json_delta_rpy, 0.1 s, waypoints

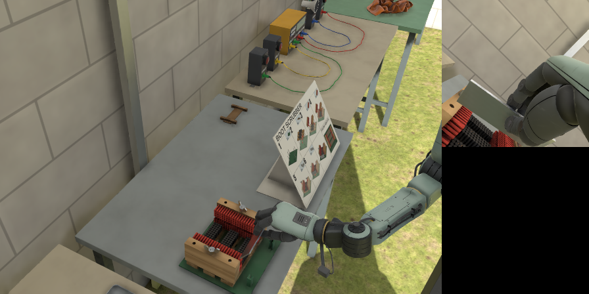R 286 382 1001, 61 20 -77, 65 42 63, 0, tips 20 49 147, 30 66 150, 8 66 149, -14 51 68. Base. Camera -288 935 1942, 63 -45 -63, -57 -82 1

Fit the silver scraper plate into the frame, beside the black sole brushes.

{"arm": {"position": {"x": 4.1, "y": -17.2, "z": -54.6}, "rotation": {"roll": -9.2, "pitch": 29.6, "yaw": -6.5}, "thumb": {"thumb_x": 3.0, "thumb_y": 21.4, "thumb_z": -8.8}, "index": {"index_x": -2.5, "index_y": -13.0, "index_z": -5.2}, "middle": {"middle_x": -0.9, "middle_y": -11.6, "middle_z": -6.0}, "ring": {"ring_x": 0.0, "ring_y": 0.0, "ring_z": -0.2}}, "base": {"forward": 0.1, "left": 0.0, "turn_left": 0.0}}
